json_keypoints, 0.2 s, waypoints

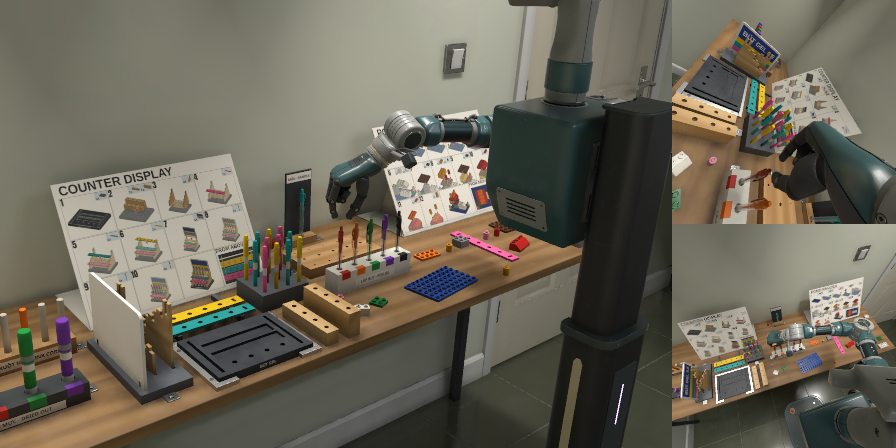R 488 117 184, 15 7 -99, 41 91 13, 8, tips 15 31 124, 15 63 126, 7 44 74, -10 41 66, -21 39 59. Base. Camera -709 1152 785, 71 -60 -37, -64 -77 4
{"arm": {"points": [469.6, 108.8, 302.3, 482.5, 104.4, 182.3, 493.8, 129.8, 185.9], "thumb": [15.2, 30.6, 124.5], "index": [15.5, 63.3, 125.7], "middle": [6.5, 44.1, 73.8], "ring": [-9.6, 40.6, 65.7], "little": [-21.1, 38.9, 59.3]}, "base": [0.0, 0.0, 0.000]}

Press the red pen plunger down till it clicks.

{"arm": {"points": [470.4, 109.3, 302.2, 481.6, 102.2, 181.8, 495.0, 131.9, 185.8], "thumb": [61.2, 62.0, 108.5], "index": [17.5, 115.8, 117.7], "middle": [3.6, 70.8, 119.1], "ring": [-11.6, 47.6, 97.7], "little": [-21.1, 37.9, 72.3]}, "base": [-0.1, -0.7, 0.000]}
